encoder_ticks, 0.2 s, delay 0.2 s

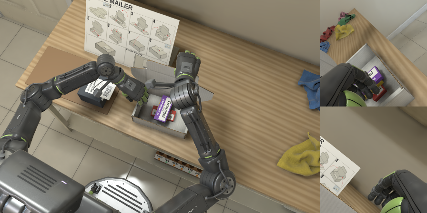R joints 75 29 -49 97 44 -74 37, 618 -77 1130, 35 19 -92, 88 27 39, 25, tips 15 27 124, 21 67 125, 4 67 125, -13 68 122, -28 70 109. L joints 58 28 -52 87 86 -79 -42, 495 56 914, 1 -3 -100, -2 100 -3, 24, tips 15 -27 124, 21 -67 125, 4 -67 125, -13 -68 122, -27 -70 109. Torso joints 409. Base. Camera 126 -263 2058, 32 18 -93, 48 -88 0
2903,2373,1490,3151,2548,1208,2473,25,15,27,124,21,67,125,4,67,125,-13,68,122,-28,70,109,2712,2367,1456,3040,3024,1155,1565,24,15,-27,124,21,-67,125,4,-67,125,-13,-68,122,-27,-70,109,409,0,0,2048

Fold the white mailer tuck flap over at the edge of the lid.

2914,2350,1479,3137,2518,1196,2493,26,15,26,124,21,67,125,4,68,125,-13,68,122,-28,70,109,2712,2367,1456,3040,3024,1155,1566,26,15,-26,124,21,-68,125,4,-67,125,-13,-68,122,-27,-69,109,409,0,0,2048
